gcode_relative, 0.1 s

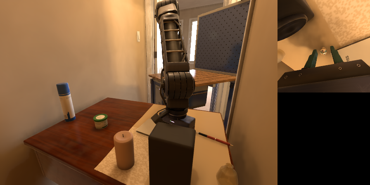R 617 674 29, 0 0 -100, 42 -91 0, 44. Camera 855 1004 361, -30 -90 -31, -94 33 -5

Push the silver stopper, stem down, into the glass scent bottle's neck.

G91 G1 X0.1 Y-0.1 Z-0.5 A0.0 B0.0 C0.0 S3.8
